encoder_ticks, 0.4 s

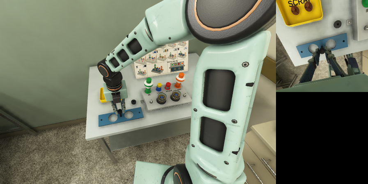R joints -10 23 40 118 -20 46 41, 329 285 72, 0 0 -100, 35 -94 0, 21. Torso joints 327. Base. Camera -2 145 611, 65 8 -75, 13 -99 0
1936,2310,2501,3387,1817,2573,2519,21,327,0,0,2048

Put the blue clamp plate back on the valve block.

2012,2231,2531,3364,1894,2654,2417,10,327,0,0,2048
